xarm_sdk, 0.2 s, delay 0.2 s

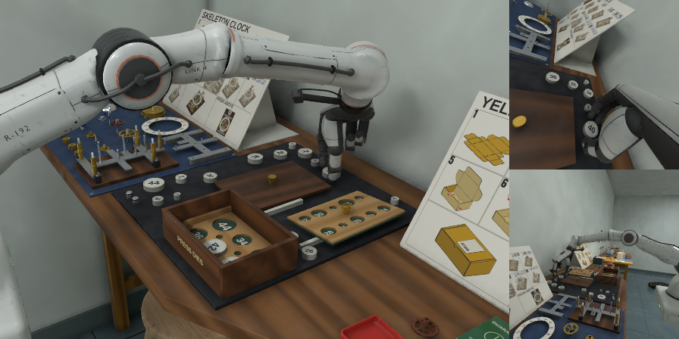R 847 79 30, 0 0 -100, 50 87 0, 45, tips 21 34 176, 34 99 178, 9 100 178, -14 57 94, -30 55 85. Base. Camera 178 -754 555, 44 78 -45, 87 -49 1
arm.set_servo_cartesian([847.1, 79.1, 30.2, -179.9, -0.1, 150.1])
arm.set_gripper_position(279)
arm.move_thumb(21.4, 33.6, 176.2)
arm.move_index(33.9, 99.5, 178.1)
arm.move_middle(8.6, 99.9, 178.2)
arm.move_ring(-13.8, 57.2, 93.7)
arm.move_little(-30.1, 55.5, 84.5)
base.move(0.0, 0.0, 0.0)

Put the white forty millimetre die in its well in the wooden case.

arm.set_servo_cartesian([846.8, 78.7, 27.1, -179.9, 0.0, 150.3])
arm.set_gripper_position(284)
arm.move_thumb(21.4, 33.5, 176.3)
arm.move_index(33.9, 100.2, 178.1)
arm.move_ring(-13.8, 57.2, 93.9)
arm.move_little(-30.0, 55.6, 83.7)
base.move(-0.2, -0.1, 0.0)
